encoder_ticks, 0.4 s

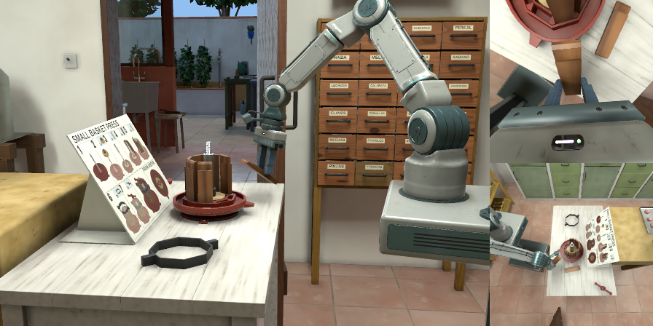R joints 51 38 38 109 -23 37 130, 541 -155 105, 14 12 -98, 73 -68 3, 37. Torso joints 517. Base. Camera 103 1340 456, 31 -93 -21, -95 -32 0
2631,2477,2485,3285,1792,2464,3529,37,517,0,0,2048

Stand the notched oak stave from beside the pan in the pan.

2726,2445,2569,3409,1908,2270,3551,27,517,0,0,2048
